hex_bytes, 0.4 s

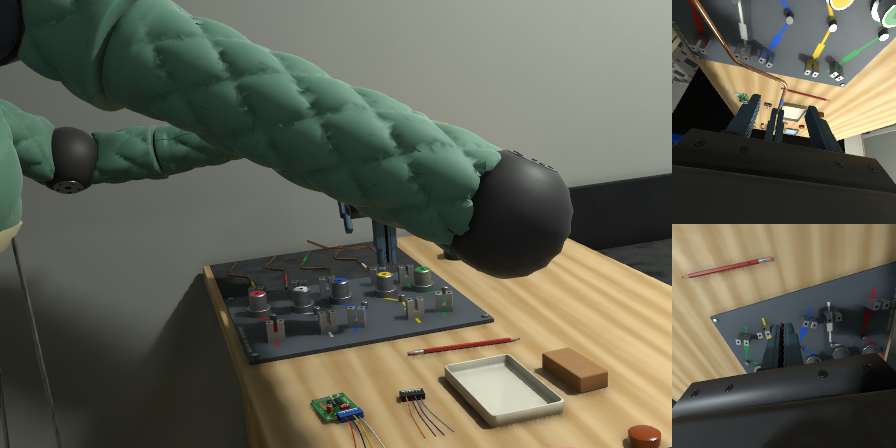R 48 377 1231, 0 100 0, -98 0 -20, 3. L 29 345 1328, 11 82 -56, 98 0 20, 60. Camera 1308, -2 25 97, 100 8 0

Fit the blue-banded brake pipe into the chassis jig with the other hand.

8018047FF800800800FFF7FF7F69C97F47FE7E7CBF
